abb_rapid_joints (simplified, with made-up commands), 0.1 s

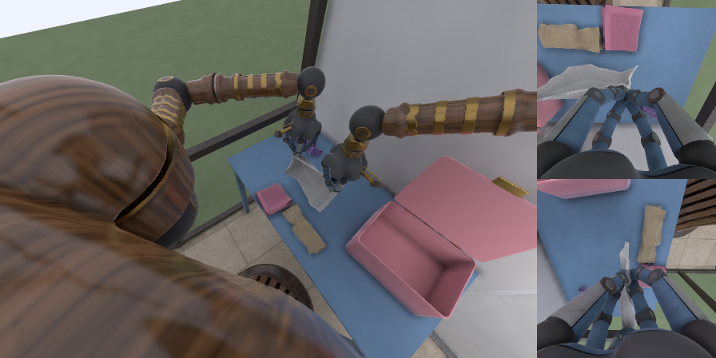R joints 15 109 -114 116 98 -60 -20, 522 55 1080, 0 1 -100, -42 91 1, 0, tips 0 -9 183, 16 3 182, 2 10 184, -13 -3 181. L joints 57 75 -89 119 77 -98 -4, 590 243 1080, 0 0 -100, -43 90 0, 7, tips 0 13 179, 17 -1 180, 0 -13 179, -14 -1 180. Torso joints 458. Base. Head 35 58. Camera 94 42 1684, 43 30 -85, 57 -82 0
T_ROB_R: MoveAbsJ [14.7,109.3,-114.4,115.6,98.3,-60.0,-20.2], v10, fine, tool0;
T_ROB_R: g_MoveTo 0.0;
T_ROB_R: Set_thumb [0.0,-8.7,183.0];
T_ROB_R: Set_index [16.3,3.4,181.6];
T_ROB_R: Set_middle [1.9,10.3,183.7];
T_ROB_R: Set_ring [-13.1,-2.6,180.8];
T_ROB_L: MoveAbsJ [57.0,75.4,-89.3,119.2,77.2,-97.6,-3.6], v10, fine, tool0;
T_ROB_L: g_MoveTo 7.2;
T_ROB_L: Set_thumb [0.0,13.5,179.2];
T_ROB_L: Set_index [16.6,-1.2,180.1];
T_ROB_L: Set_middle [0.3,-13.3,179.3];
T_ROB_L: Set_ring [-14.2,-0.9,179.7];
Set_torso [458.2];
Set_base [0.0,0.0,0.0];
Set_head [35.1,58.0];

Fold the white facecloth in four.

T_ROB_R: Set_thumb [0.0,6.0,175.1];
T_ROB_R: Set_index [-1.5,-0.4,171.6];
T_ROB_R: Set_middle [-0.2,-9.6,173.5];
T_ROB_R: Set_ring [2.6,0.3,171.7];
T_ROB_L: g_MoveTo 0.0;
T_ROB_L: Set_thumb [0.0,4.3,174.2];
T_ROB_L: Set_index [1.4,-0.1,171.7];
T_ROB_L: Set_middle [0.0,-0.9,172.2];
T_ROB_L: Set_ring [0.2,-0.4,171.8];
Set_base [0.2,0.0,0.0];
Set_head [35.0,58.0];
